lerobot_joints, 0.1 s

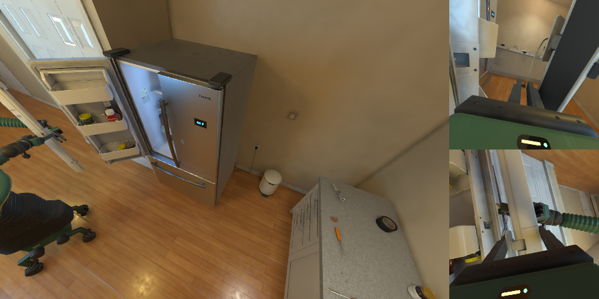R joints 61 48 97 90 1 38 -53, 585 -14 1300, 42 84 -34, -89 45 0, 72. L joints 29 36 35 86 73 56 68, 643 -1 1214, 37 -91 -18, -92 -38 3, 15. Torso joints 630. Base. Camera 1015 -1462 2131, 49 49 -72, 76 -64 8
{"right_j1.pos": 61.1, "right_j2.pos": 47.7, "right_j3.pos": 96.7, "right_j4.pos": 90.0, "right_j5.pos": 1.0, "right_j6.pos": 38.5, "right_j7.pos": -52.9, "right_grip.pos": 66, "left_j1.pos": 28.9, "left_j2.pos": 36.0, "left_j3.pos": 35.4, "left_j4.pos": 86.2, "left_j5.pos": 72.7, "left_j6.pos": 56.0, "left_j7.pos": 68.0, "left_grip.pos": 13, "t1.pos": 629.6, "forward.pos": 0.0, "left.pos": 0.0, "turn_left.pos": 0.0}

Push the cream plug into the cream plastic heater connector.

{"right_j1.pos": 61.4, "right_j2.pos": 47.9, "right_j3.pos": 97.0, "right_j4.pos": 90.3, "right_j5.pos": 1.1, "right_j6.pos": 38.3, "right_j7.pos": -53.0, "right_grip.pos": 57, "left_j1.pos": 29.0, "left_j2.pos": 35.8, "left_j3.pos": 35.4, "left_j4.pos": 86.4, "left_j5.pos": 72.8, "left_j6.pos": 56.0, "left_j7.pos": 67.9, "left_grip.pos": 13, "t1.pos": 629.8, "forward.pos": 0.0, "left.pos": 0.0, "turn_left.pos": 0.0}
